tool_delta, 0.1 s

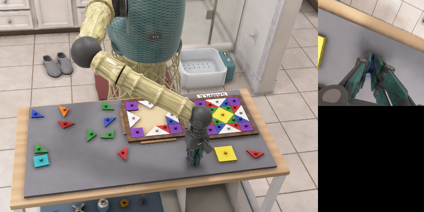R 211 1244 1027, 1 100 -1, -96 0 -28, 12. Base. Camera 2124, 4 68 73, 100 -6 0

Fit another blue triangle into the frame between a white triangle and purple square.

R500500490500500500488 B500500500
